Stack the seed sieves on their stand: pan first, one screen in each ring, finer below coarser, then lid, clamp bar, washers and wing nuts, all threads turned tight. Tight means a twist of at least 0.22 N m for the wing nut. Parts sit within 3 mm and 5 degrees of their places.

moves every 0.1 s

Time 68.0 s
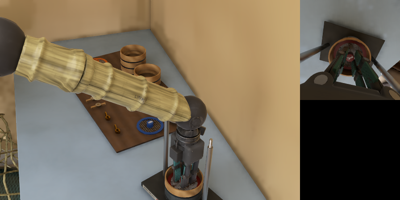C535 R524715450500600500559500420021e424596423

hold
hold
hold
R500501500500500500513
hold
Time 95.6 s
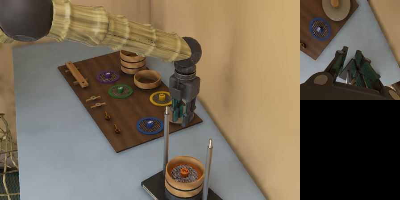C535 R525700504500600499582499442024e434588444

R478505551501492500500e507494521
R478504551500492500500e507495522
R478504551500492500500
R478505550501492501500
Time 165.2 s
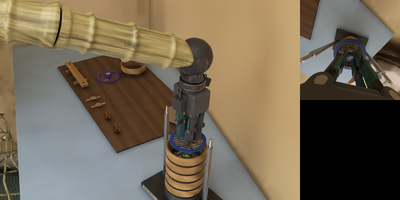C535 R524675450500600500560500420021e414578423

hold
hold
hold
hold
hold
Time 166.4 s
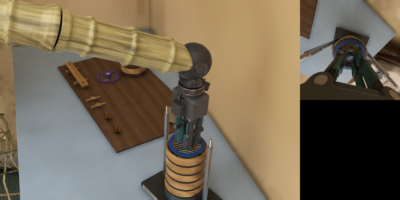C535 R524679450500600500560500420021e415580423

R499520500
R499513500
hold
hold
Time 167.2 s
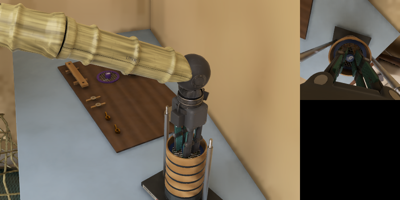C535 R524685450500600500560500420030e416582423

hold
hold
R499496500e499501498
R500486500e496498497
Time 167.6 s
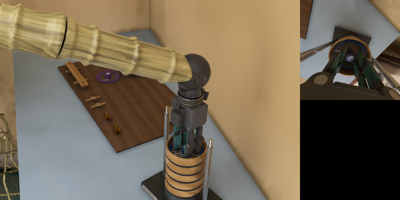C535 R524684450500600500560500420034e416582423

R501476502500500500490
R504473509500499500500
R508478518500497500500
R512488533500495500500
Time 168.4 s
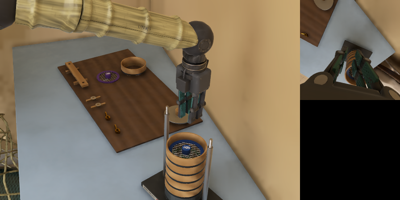C535 R527676477500600500570500428024e422577435

R481509551500493500500
R480511550500493500500e505494515
R480511550501493500500e506497514
R480510550501494500500e507496517
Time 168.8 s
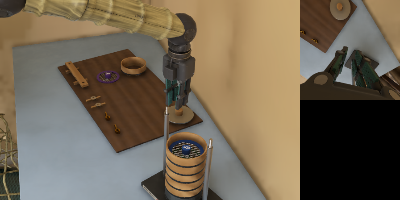C535 R519680499500600500577500436024e425574442

R480510550501494500500e508495520
R480511550500493500500e509496522
R480511550500493500500e510497524
R480511549501493501500e510498525
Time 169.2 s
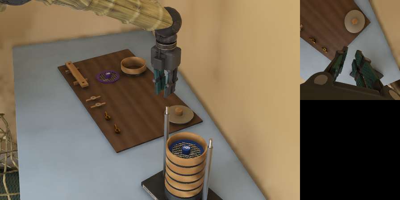C535 R511685521500600499583499444024e429571452

R480511549501493501500e510499526
R480511549500493500500e510499528
R480510549500494500500e510499529
R479511550501494500500e510501530
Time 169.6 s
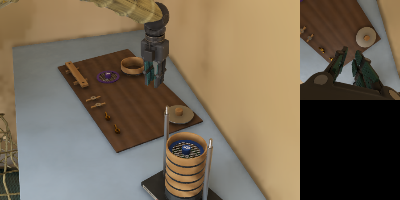C535 R503690543500600499588500453024e434571465

R480511550501493500500e509501532
R480511549500493500500e509503533
R480511549500493500500
R480512549501493500500
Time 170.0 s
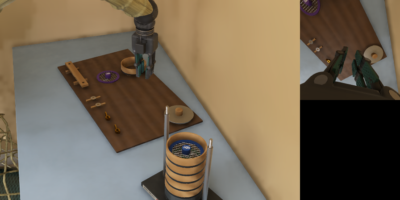C535 R495696565500600499593500463024e438572480

R480511549501494500500
R480510549500494500500e507507536
R480511549500493500500
R480512549501493500500
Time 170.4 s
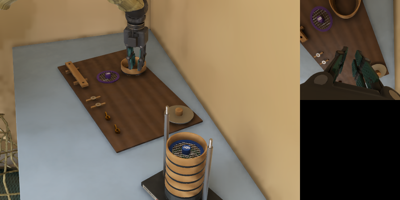C535 R487701586500600499596500472024e442574497

R480511549501493500500
R480510550501493500500e504511538
R480511549500494500500e504514538
R481513549500495500500e502515540
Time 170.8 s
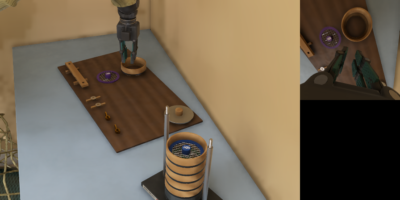C535 R479706608500600499598500482024e443579514

R481513548501495500500
R482513545
R485513538
R489512527
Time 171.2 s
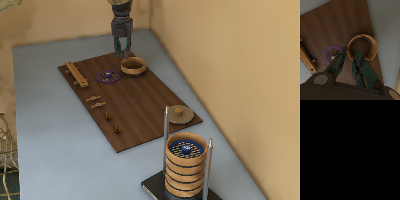C535 R472712627500600500599500485024e443585531

R494509517e500510515
R497505508e501507506
hold
hold
hold
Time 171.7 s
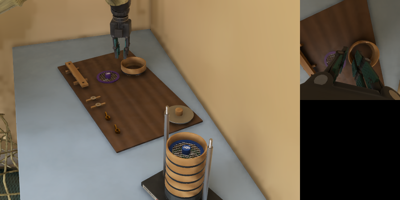C535 R471714630500600500599500485024e443587535

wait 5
R500500499
hold
hold
hold
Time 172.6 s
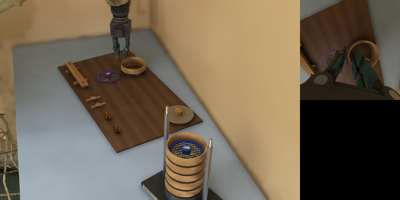C535 R471714630500600500599500485024e443587535

R501513500
R501526500
R500528500499499500500
R500520500
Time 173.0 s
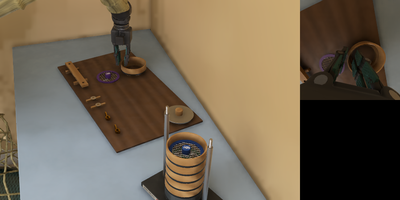C535 R471723630500600499599500486024e444592538

R500512500e503509501
R499507500
R500504500
hold
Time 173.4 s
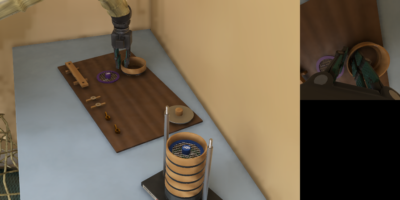C535 R471726630500600499599500486024e445595539

hold
R500499500501500500476
hold
hold
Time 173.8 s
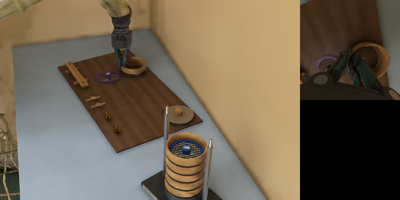C535 R471726630500600500599500486010e445595538

hold
hold
hold
R500492500
R500483498
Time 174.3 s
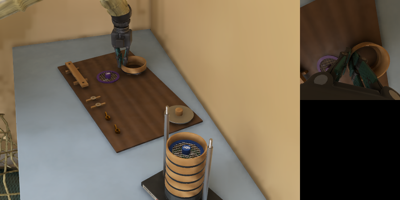C535 R471724630500600500599500486009e445594538

R501475490499499500500
R503472480499498500500
R505474465500496500500e501478463
R504479453500494500500e503480453
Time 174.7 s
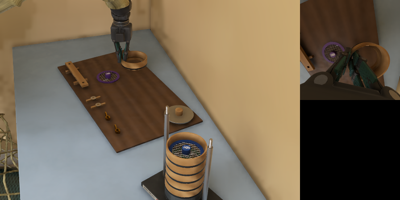C535 R472713618500600500600499490009e444585528

R504483448500493500500
R503485447500493501500
R503486447500494501500e498485450
R503487446499494500500e497488449
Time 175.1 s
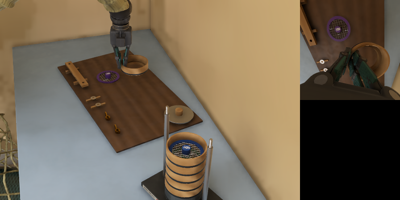C535 R473706595500600501600500500009e443577507

R504487445499493500500
R503487446499493500500
R503487447500494500500
R503487446500494500500e489493448
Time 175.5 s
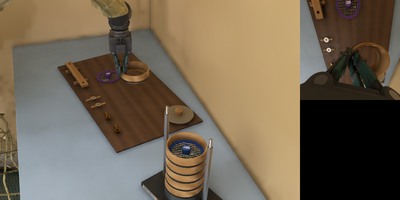C535 R474701571501600501599499510009e439571485

R504487446499494501500e488496447
R504487446499494501500e485497449
R504487447499494500500e482496450
R503486447499494500500e480497450
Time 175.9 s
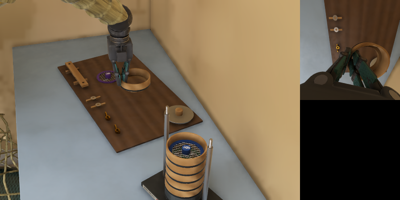C535 R475695548500600500598500519009e432570462

R503487446500494500500e479499451
R504487446500493500500e477500451
R504487447499493500500e475502453
R504487447499494500500e474504455
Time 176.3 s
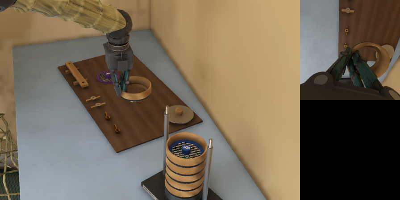C535 R476689524500600500596500529009e421570440

R504487447499494500500e472506455
R504486446499494500500e471507457
R504487446499494500500e470508459
R504486447499494500500e470509461
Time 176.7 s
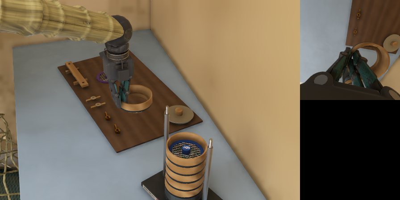C535 R477684500500600500593500538009e408573420

R504487447499494500500
R504487447499493500500
R504486447499493500500e469514467
R505486447499494500500e469516468
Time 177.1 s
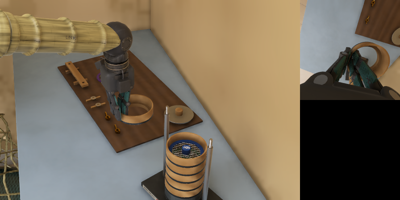C535 R478678477500600500588500547009e394579405

R506487446499494500500e471516472
R507486447499494500500e473515475
R512486448499494500500
R518488450499494500500
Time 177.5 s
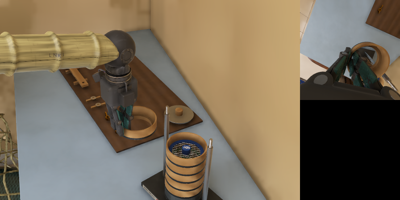C535 R481673454500600501584500555009e382586394

R528490455499494500500
R537493462499495499500
R542497471e521501511
R541501479e526502514
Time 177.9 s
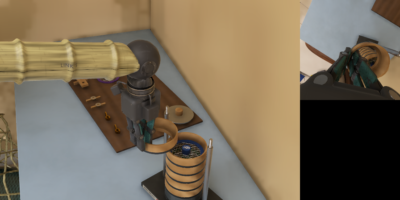C535 R496671438499600500580500560009e385588395

R532503487
R521503493
R511500497
hold
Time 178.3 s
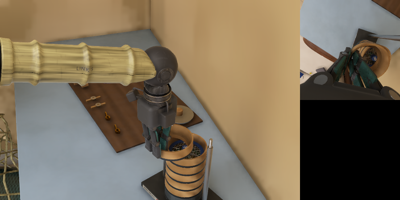C535 R503672434500600500580500560009e391588399

R501499501500500500500
hold
hold
hold
hold
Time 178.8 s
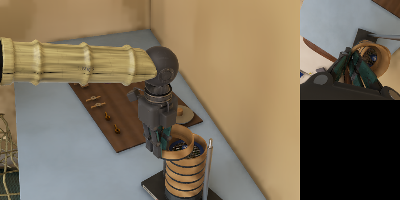C535 R504672435500600500580500560009e392588399

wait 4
R499499501
hold
hold
R500499501
hold
R501499502
R507500507
R514502512
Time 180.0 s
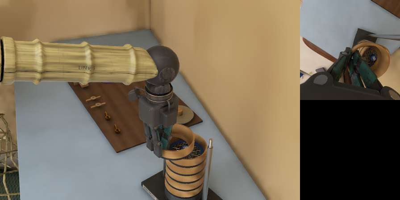C535 R505672436500600500580500560009e393588400

R519504516
R520506517
R515506513500500499500
R509507508
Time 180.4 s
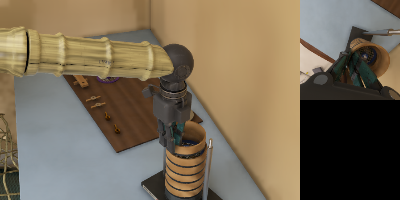C535 R513674442500600500580501560009e402587407

R503507504
R501507502
R500506501e502506498
R499506501
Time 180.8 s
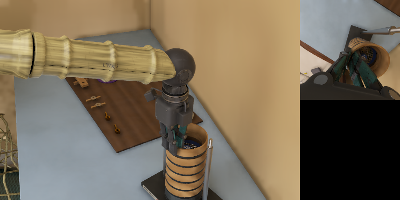C535 R514678443500600500580500560009e404588407

hold
hold
hold
R500502500500500500512
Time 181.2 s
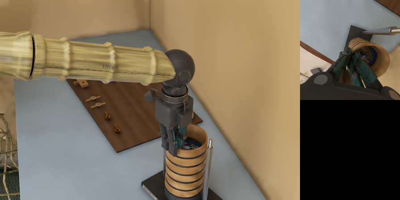C535 R514678443500600500580500560009e404589407

hold
hold
hold
R499492501
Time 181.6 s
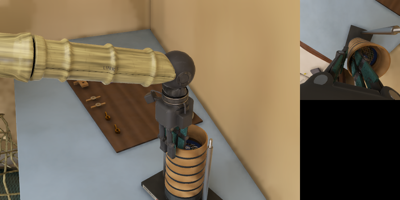C535 R514679443500600500580500560022e404589407

R499480501
R495473504500501500515
R487473509500502500500
R476480518500504500500
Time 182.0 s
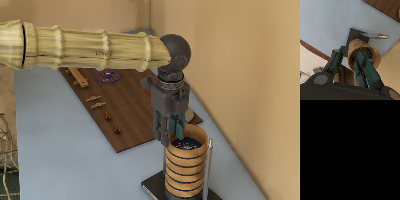C535 R511670444501600500581500559036e400585406

R465487527500506500500e481490491
R460495536500507501500e483491493
R462501542500508501500e490490499
R469506547500508501500e499489506
